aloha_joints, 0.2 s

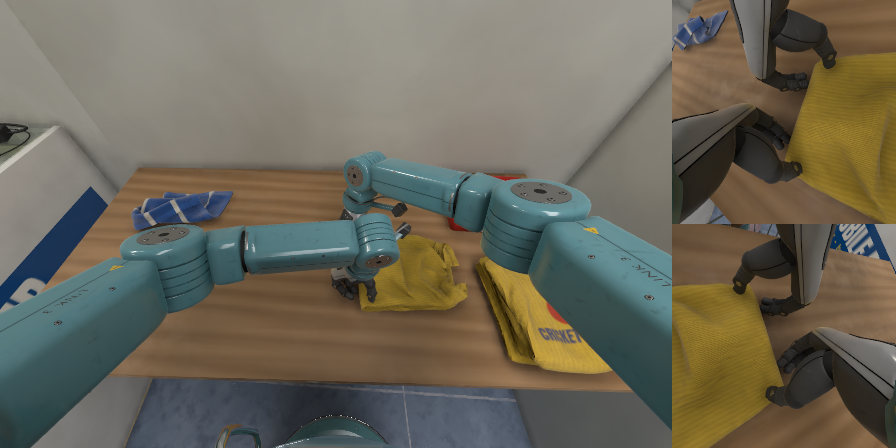R joints 78 4 -95 48 92 -71 -79, 530 -57 25, 22 -36 -91, -48 77 -42, 33, tips 15 23 124, 21 71 125, 4 71 125. L joints 66 0 -89 82 53 -96 140, 402 -56 24, -23 -36 -91, -48 -77 42, 32, tips 15 -23 125, 21 -71 125, 4 -71 125. Torso joints 328. Base. Head 0 50. Camera 138 0 579, 64 0 -77, 0 -100 0
[1.157, 0.003, -1.557, 1.425, 0.918, -1.671, 2.444, 0.34, 0.015, -0.023, 0.125, 0.021, -0.071, 0.125, 0.004, -0.071, 0.125, 1.361, 0.066, -1.649, 0.838, 1.606, -1.240, -1.381, 0.34, 0.015, 0.023, 0.124, 0.021, 0.071, 0.125, 0.004, 0.071, 0.125, 0.328, 0.000, 0.000, 0.000, 0.000, 0.873]

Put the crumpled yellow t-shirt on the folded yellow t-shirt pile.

[1.156, 0.001, -1.556, 1.423, 0.918, -1.671, 2.444, 0.27, 0.015, -0.028, 0.125, 0.021, -0.067, 0.125, 0.004, -0.067, 0.125, 1.361, 0.066, -1.649, 0.836, 1.607, -1.241, -1.383, 0.29, 0.015, 0.026, 0.124, 0.021, 0.067, 0.125, 0.004, 0.067, 0.125, 0.328, 0.000, 0.000, 0.000, 0.000, 0.873]
